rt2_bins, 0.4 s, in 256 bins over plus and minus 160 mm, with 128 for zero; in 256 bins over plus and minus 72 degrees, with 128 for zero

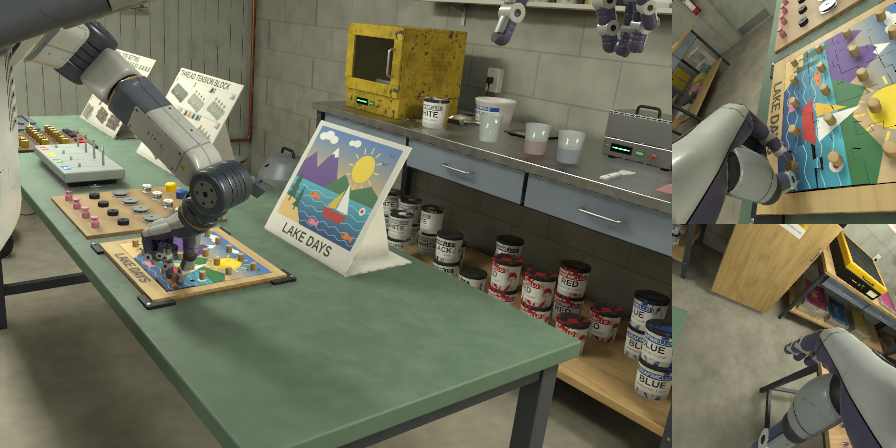R 608 -13 468, 0 0 -100, 100 0 0, 96, tips 15 -12 123, 21 106 124, 4 106 125, -13 107 122, -28 104 102. L 283 506 30, -5 10 -99, 63 -77 -11, 1, tips 15 -35 125, 16 -58 126, 6 -44 66, -10 -42 58, -21 -41 53. Camera 247 -568 478, 27 91 -31, 96 -26 7

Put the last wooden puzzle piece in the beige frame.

0 128 128 128 128 128 128 0 128 128 128 128 128 128 128 128 128 128 128 128 128 128 128 128 128 126 128 128 128 255 128 128 128 128 128 128 128 128 128 128 128 128 128 128 128
